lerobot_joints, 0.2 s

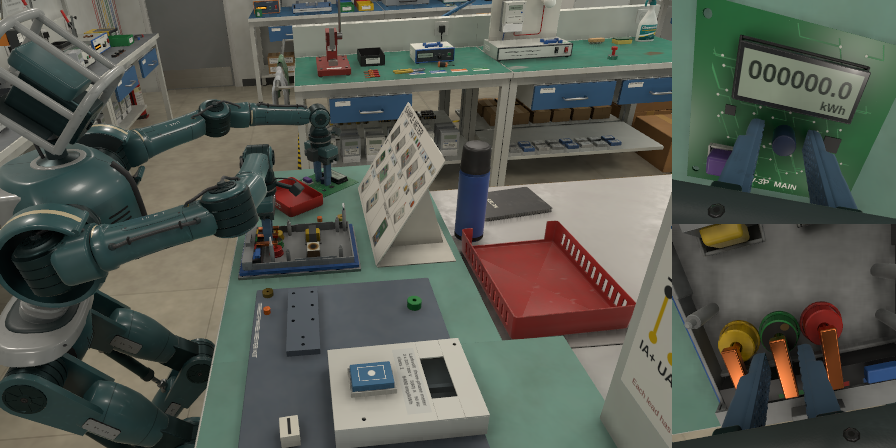R joints 99 -1 -98 82 -80 84 -92, 417 88 47, 0 0 -100, -11 -99 0, 25. L joints 96 36 -117 35 112 -81 27, 607 438 15, 1 0 -100, 51 -86 0, 34. Torso joints 264. Base. Camera 420 -1019 710, 13 85 -51, 98 -18 -5
{"right_j1.pos": 99.0, "right_j2.pos": -0.7, "right_j3.pos": -97.6, "right_j4.pos": 82.4, "right_j5.pos": -79.9, "right_j6.pos": 83.7, "right_j7.pos": -91.6, "right_grip.pos": 22, "left_j1.pos": 96.5, "left_j2.pos": 36.2, "left_j3.pos": -116.7, "left_j4.pos": 35.0, "left_j5.pos": 111.8, "left_j6.pos": -81.1, "left_j7.pos": 26.9, "left_grip.pos": 31, "t1.pos": 264.3, "forward.pos": 0.0, "left.pos": 0.0, "turn_left.pos": 0.0}

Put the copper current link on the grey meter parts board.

{"right_j1.pos": 99.0, "right_j2.pos": -0.7, "right_j3.pos": -97.6, "right_j4.pos": 82.5, "right_j5.pos": -79.9, "right_j6.pos": 83.7, "right_j7.pos": -91.6, "right_grip.pos": 0, "left_j1.pos": 96.5, "left_j2.pos": 36.2, "left_j3.pos": -116.7, "left_j4.pos": 35.0, "left_j5.pos": 111.8, "left_j6.pos": -81.1, "left_j7.pos": 26.9, "left_grip.pos": 31, "t1.pos": 264.3, "forward.pos": -0.1, "left.pos": 0.0, "turn_left.pos": 0.0}
